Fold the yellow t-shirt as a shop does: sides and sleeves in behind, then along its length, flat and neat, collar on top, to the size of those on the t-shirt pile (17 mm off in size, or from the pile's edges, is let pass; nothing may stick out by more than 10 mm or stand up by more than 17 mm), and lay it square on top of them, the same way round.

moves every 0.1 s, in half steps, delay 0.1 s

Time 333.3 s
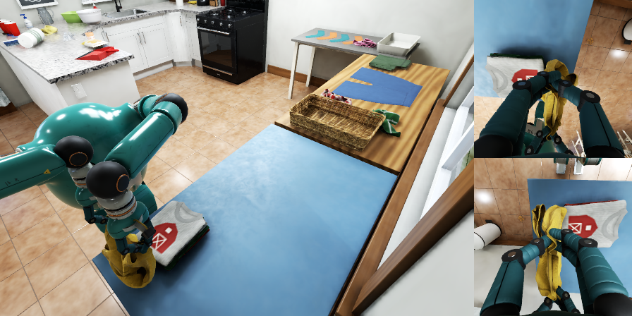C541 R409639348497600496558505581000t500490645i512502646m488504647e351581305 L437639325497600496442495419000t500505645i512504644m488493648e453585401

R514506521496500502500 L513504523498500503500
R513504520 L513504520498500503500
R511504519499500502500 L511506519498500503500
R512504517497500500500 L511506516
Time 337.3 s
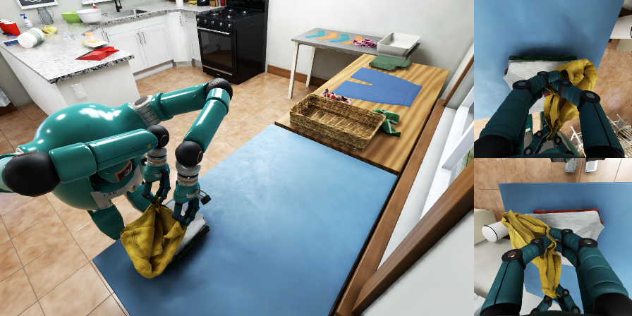C541 R428659380482595475555531577000t500490645i512502646m488504647e394585337 L456659357482595475445469422000t500505645i512504644m488493648e484593444

hold
R500500500
hold
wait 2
R502504504497500500500 L502504504499500502500
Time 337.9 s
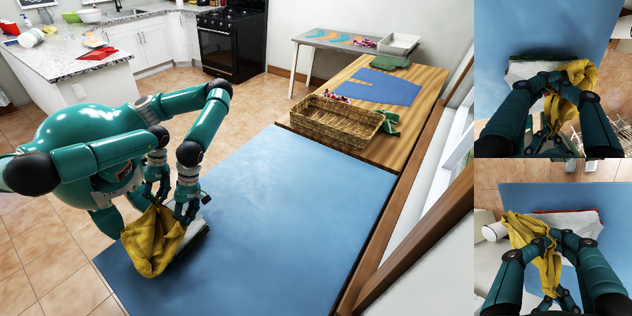C541 R428659380482595475556531577000t500490645i512502646m488504647e394585337 L456659357482595475445469422000t500505645i512504644m488493648e484594445

R506510509496500502500 L504510508
R507512513 L509514512496500502500
R507514513498500503500 L510516513496500502500
R509516512496500502500 L507516513496500502500
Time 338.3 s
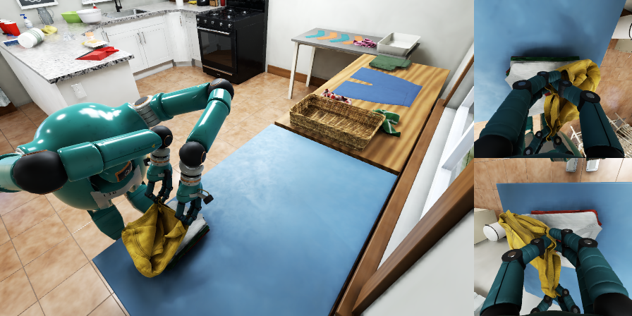C541 R429661382481595474555533577000t500490645i512502646m488504647e396586339 L457661358481594473445467423000t500505645i512504644m488493648e485595447

R507518513496500502500 L506518515495500504500
R509520514496500502500 L508520516
R509522514495500504500e517510528 L509520514498502503500e504506518
R510520513e513508525 L509520512498502503500
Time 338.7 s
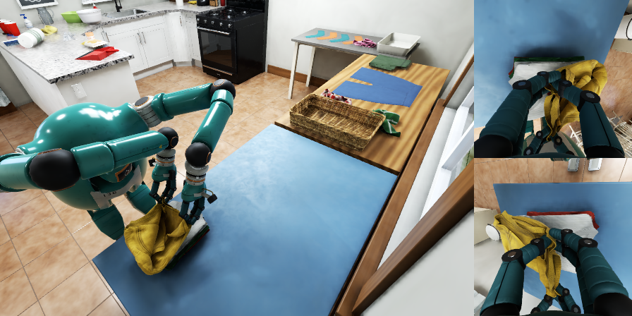C541 R431665385479593470555536576000t500490645i512502646m488504647e400589344 L459665361479593471446464424000t500505645i512504644m488493648e486598451

R509520512496500502500 L507520513495500504500
R507520513 L507522513
R507518513496500502500 L507520510496500502500
R507520510498500503500 L507520510498500503500
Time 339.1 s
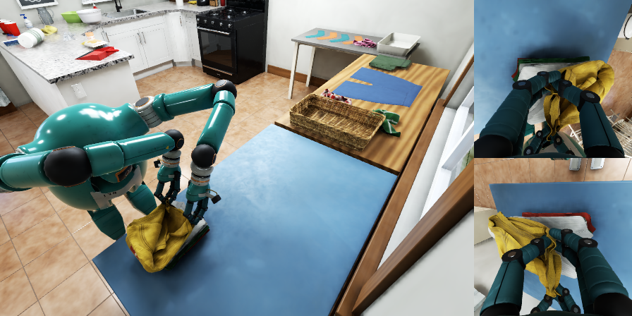C541 R433670387477592468554539574000t500490645i512502646m488504647e403591349 L461670364477592468446461425000t500505645i512504644m488493648e487600455

R507520508498498503500 L507520510498500503500
R505518506 L504516508
R504514508497500500500 L502514507497500500500
R502508504 L502508504
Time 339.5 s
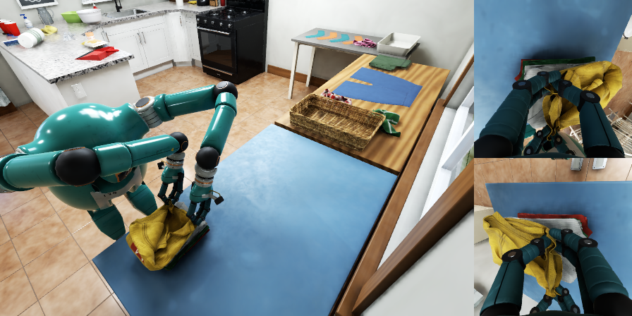C541 R434674389476591466553542574000t500490645i512502646m488504647e405595352 L462674366476591467447459426000t500505645i512504644m488493648e488602458

hold
hold
hold
hold
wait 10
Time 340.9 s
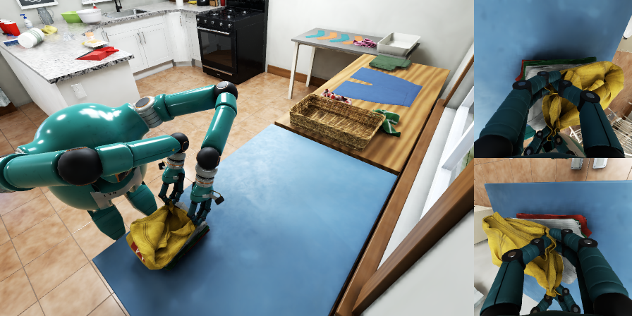C541 R434674389476591466553542574000t500490645i512502646m488504647e405596353 L462674366476591466447458426000t500505645i512504644m488493648e488603459

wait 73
R500502503 L501502498
L503502500
R499504504 L504504501
R496504505 L504504501
R496506505503500500500 L504506501
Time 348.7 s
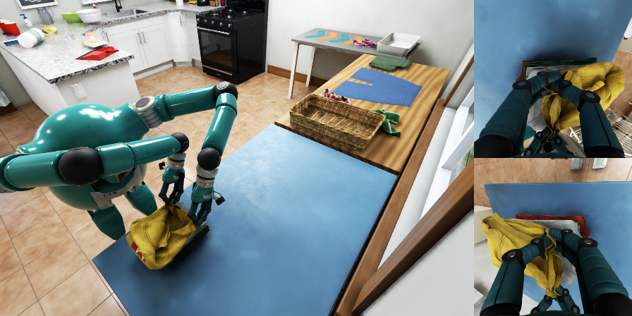C541 R434675390476591466553542574000t500490645i512502646m488504647e406596354 L463675366476591466447458426000t500505645i512504644m488493648e488603459

R498504506 L504506501503500500500
R498504506 L504506501
R496504505 L503504500
R498504503 L503504500
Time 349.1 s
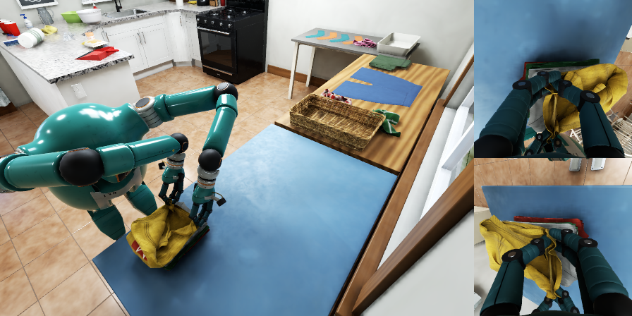C541 R433676391476591467553541574000t500490645i512502646m488504647e406597354 L463676366476591467447459426000t500505645i512504644m488493648e488604458

R498504503 L504502498
L503502500
hold
hold
hold
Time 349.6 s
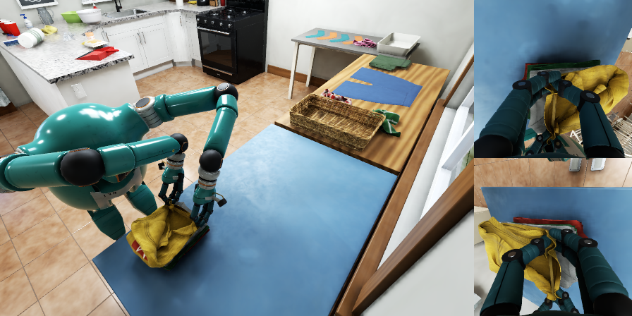C541 R433676392476591467553541574000t500490645i512502646m488504647e406597354 L464677366476591467447459426000t500505645i512504644m488493648e488604458

R500502500506500495500t500522488i500486493m500483491 L502500501506500495500t500480488i500511493m500520490
R500502500513500490500t500507495i500501498m500498496 L502502501513500490500t500496495i500495499m500505495
R500500500516500489500t500489499i500518500m500516499 L502502501516500489500t500515500i500476502m500487499e493478470
R502500501516500489500t500483500i500523501m500518500 L503500502516500489500t500517500i500471502m500481499
